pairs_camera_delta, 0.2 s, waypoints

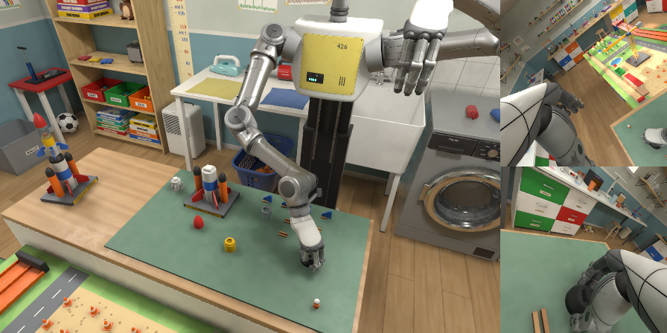R 184 281 973, 1 81 59, 34 55 -76, 46, tips 13 19 134, 26 81 136, 6 82 135, -11 43 67. L 315 -185 640, 1 80 59, 39 -55 74, 104, tips 9 10 133, 25 -112 135, 7 -113 135, -11 -113 131. Base. Camera 830, -1 -81 -59

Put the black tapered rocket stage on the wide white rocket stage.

R: position x=-21 y=-44 z=-7 rotation rx=+0.3 ry=+0.2 rz=-0.3 grip=-14 thumb thumb_x=+1 thumb_y=+11 thumb_z=-1 index index_x=-1 index_y=-6 index_z=-1 middle middle_x=+0 middle_y=-6 middle_z=-1 ring ring_x=+0 ring_y=+1 ring_z=-5 | L: position x=+1 y=+0 z=+0 rotation rx=-0.1 ry=+0.0 rz=+0.0 | base forward=+0 left=+0 turn_left=+0.0
